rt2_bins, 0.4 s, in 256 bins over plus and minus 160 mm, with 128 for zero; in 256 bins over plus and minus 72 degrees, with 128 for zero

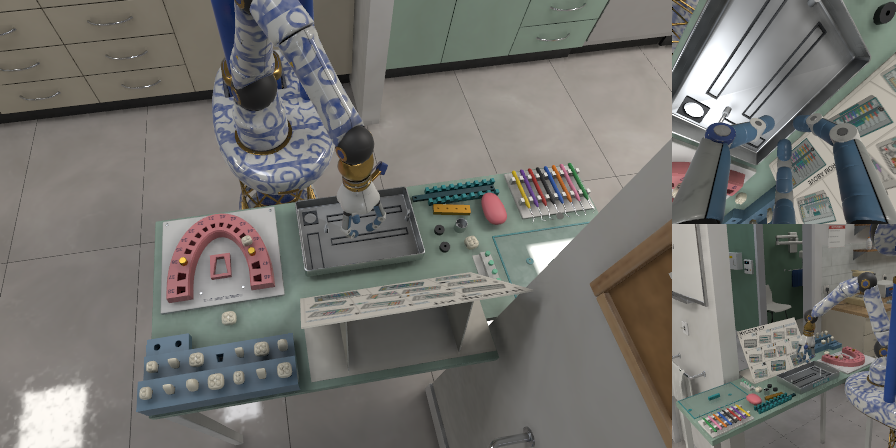R 439 182 110, 16 5 -99, 97 16 16, 26, tips 0 -21 146, 18 10 146, -18 11 146. Base. Camera 934 15 1030, -48 11 -87, 21 98 0

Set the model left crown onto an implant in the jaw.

0 143 210 127 120 118 193 209 128 128 128 128 128 128 128 128 128 128 128 128
